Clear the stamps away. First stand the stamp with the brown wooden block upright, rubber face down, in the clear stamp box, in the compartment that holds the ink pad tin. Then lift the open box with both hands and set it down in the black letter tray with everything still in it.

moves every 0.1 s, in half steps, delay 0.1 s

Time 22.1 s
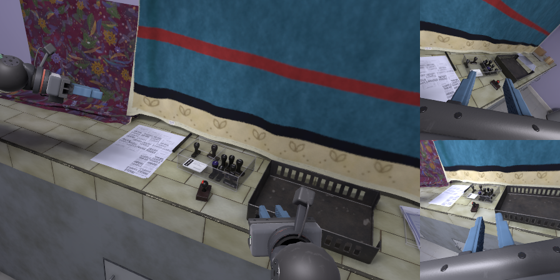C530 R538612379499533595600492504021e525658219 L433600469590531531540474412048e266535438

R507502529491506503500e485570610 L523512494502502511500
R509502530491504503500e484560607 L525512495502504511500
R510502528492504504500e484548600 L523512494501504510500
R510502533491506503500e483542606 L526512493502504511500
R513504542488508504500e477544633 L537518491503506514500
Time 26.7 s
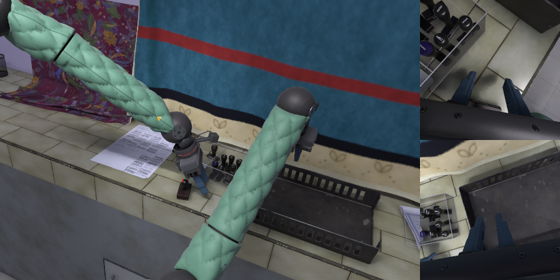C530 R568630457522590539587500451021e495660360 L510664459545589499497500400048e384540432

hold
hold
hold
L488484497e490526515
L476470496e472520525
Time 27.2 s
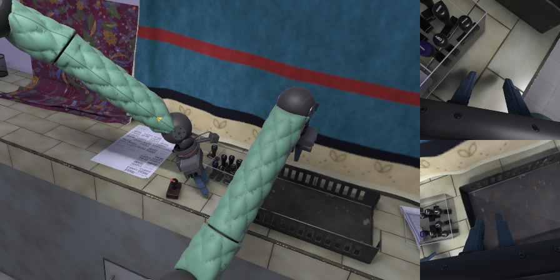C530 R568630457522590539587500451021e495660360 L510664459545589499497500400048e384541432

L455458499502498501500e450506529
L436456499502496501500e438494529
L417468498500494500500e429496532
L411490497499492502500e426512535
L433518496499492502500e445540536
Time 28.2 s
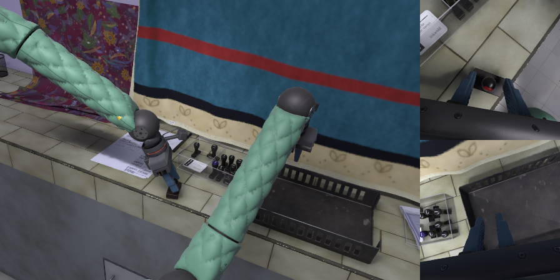C530 R568630457522590539587500451021e495660359 L488664459544590502504500400048e359541444

L495496497
hold
R497496501 L498498499500500500460
L498498499500500500460
L498496499500500500460
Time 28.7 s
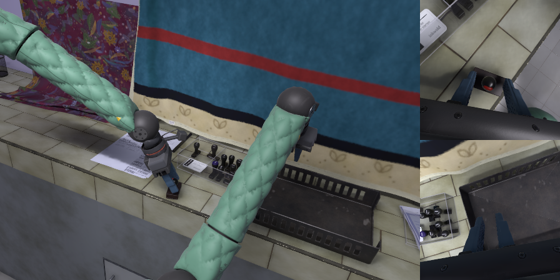C530 R568630457522590539587500451021e495660359 L487664458544590502504500400048e358542444

L498496499500500500460
R497494498 L497496498500500500475
hold
hold
hold
L499480497
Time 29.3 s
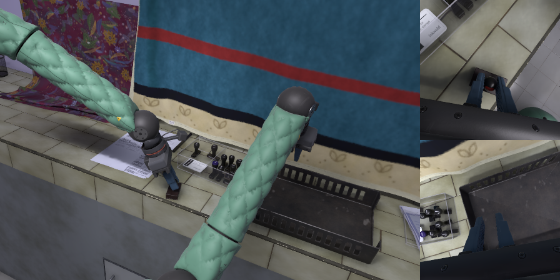C530 R568630457522590539587500451021e495660359 L487664458544590502504500400021e358542445

L499462497
L497438498
L498418499
L503408509500496500500
L510414521500492500500
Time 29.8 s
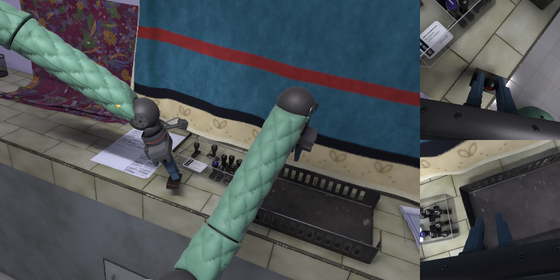C530 R568630457522590539587500451021e495660359 L488652458544590502504500400021e354536444

L516440530500482500500
L517470535501470498500
L519488537503464499500e546502485
L519494537502464501500e543520493
L518496538500464500500e539534499
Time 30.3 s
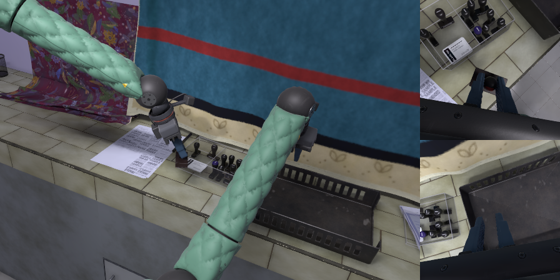C530 R568630457522590539587500451021e495660360 L492640467543590511525500403021e358528439

L517496540501464498500e537540503
L517498540501464498500e537548505
L517498540500464500500e540550505
L516498537500464500500e540554505
L516496537503464499500e538556504
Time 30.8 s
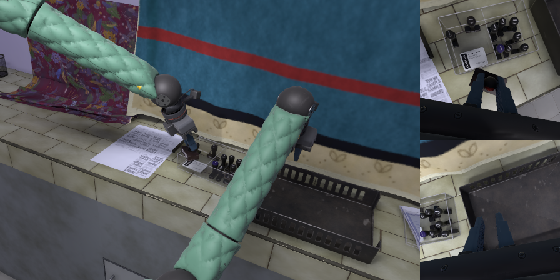C530 R568630457522590539587500451021e495660360 L498640478536590524556500417021e366533438

L516500537503464499500
L518498538501464498500
L516496537501464498500e556550491
L515498536500464500500e548564496
L513500538500464500500e555568493
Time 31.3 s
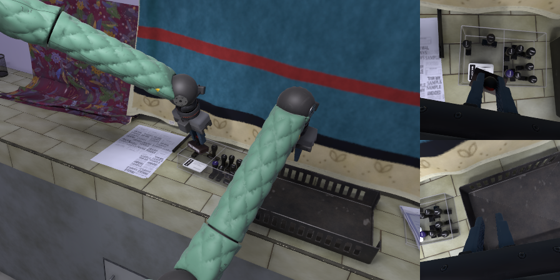C530 R568630457522590539587500451021e495660360 L503640489526590535580500440021e375539437

L515502536502466501500
L517508540503470499500
L521510538501480498500e555584489
L517514533501490498500e543594497
L510514528
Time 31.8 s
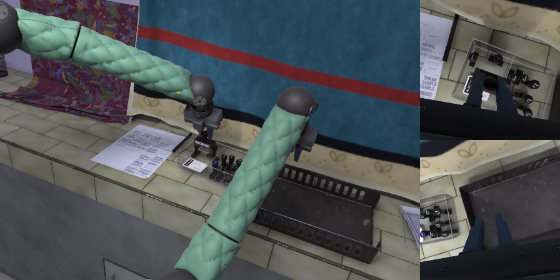C530 R568630457522590539587500451021e495660360 L509643500515590541594500466021e386551434

L505508515
hold
L498494496500500500500
hold
hold
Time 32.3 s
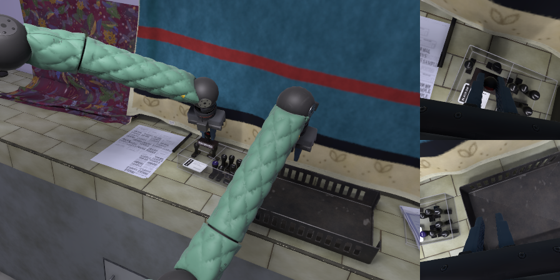C530 R568630457522590539587500451021e495660360 L510645504515590542594500467021e389557434

L498512499
L497530498
L497550498
L497558498
L497550498
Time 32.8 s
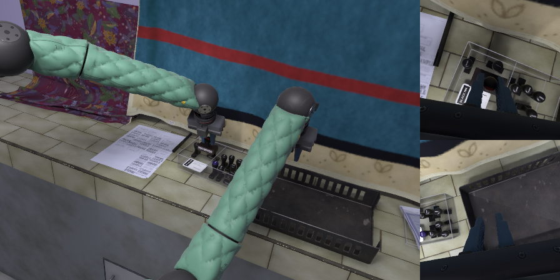C530 R568630457522590539587500451021e495660360 L511652504514590541594500467021e390562434

L497536498
L497524498
L497518498
L497510498
hold
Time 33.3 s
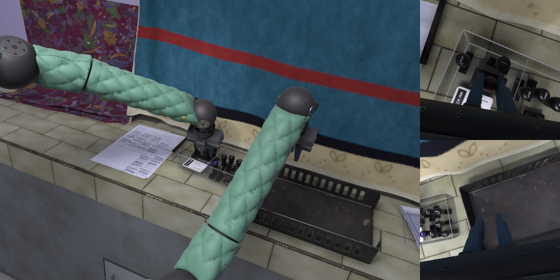C530 R568630457522590539587500451021e495660360 L511663504515590541594500467021e392568434

hold
L497498498500500500512
hold
hold
hold
hold
